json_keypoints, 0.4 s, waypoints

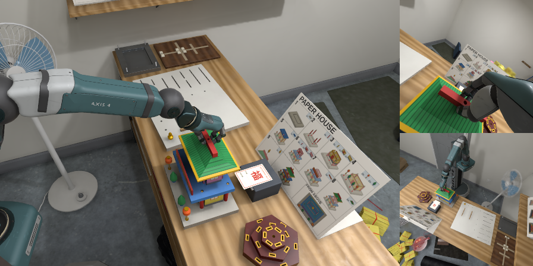R 271 -616 262, 11 0 -99, 16 -99 2, 12, tips 15 32 124, 24 58 125, 7 60 125. Base. Camera -341 -527 928, 69 -7 -72, -9 -100 1
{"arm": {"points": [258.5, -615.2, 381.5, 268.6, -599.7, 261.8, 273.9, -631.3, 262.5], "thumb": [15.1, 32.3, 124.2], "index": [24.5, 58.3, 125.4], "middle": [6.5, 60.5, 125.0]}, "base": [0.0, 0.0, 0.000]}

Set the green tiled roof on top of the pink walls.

{"arm": {"points": [257.1, -616.1, 377.0, 269.0, -606.0, 257.6, 272.2, -625.7, 258.0], "thumb": [16.2, 39.5, 122.2], "index": [23.3, 52.7, 123.6], "middle": [6.2, 58.0, 123.8]}}
